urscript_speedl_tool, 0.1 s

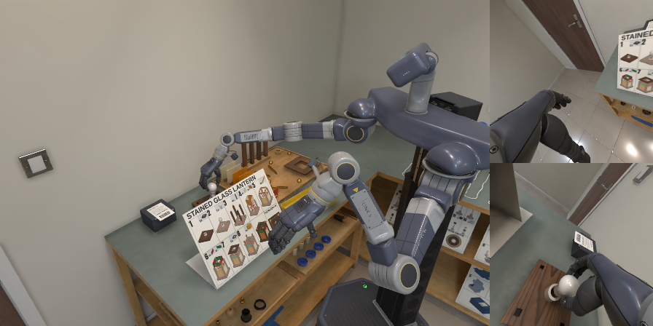R -193 834 1255, 0 100 0, -85 0 -53, 36, tips 15 22 124, 23 73 125, 6 73 125, -10 43 56, -22 42 51. L 102 600 636, 0 100 0, 97 0 26, 96, tips 15 12 123, 21 -106 124, 4 -106 125, -13 -107 122, -28 -104 102. Base. Camera 963, -2 49 87, 100 4 0

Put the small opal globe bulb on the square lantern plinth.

speedl(in_tool([0.001, -0.003, 0.023, 0.00, 0.00, 0.00]), a=5) # right
rq_move(198) # right
set_thumb([0.000, 0.000, 0.000]) # right
set_index([0.000, 0.000, 0.000]) # right
set_middle([0.000, 0.000, 0.000]) # right
set_ring([0.000, 0.000, 0.000]) # right
set_little([0.000, 0.000, 0.000]) # right
speedl(in_tool([0.000, 0.000, 0.000, 0.00, 0.00, 0.00]), a=5) # left
rq_move(0) # left
set_thumb([0.000, 0.000, 0.000]) # left
set_index([0.000, 0.000, 0.000]) # left
set_middle([0.000, 0.000, 0.000]) # left
set_ring([0.000, 0.000, 0.000]) # left
set_little([0.000, 0.000, 0.000]) # left
set_base([0.000, 0.000, 0.00])
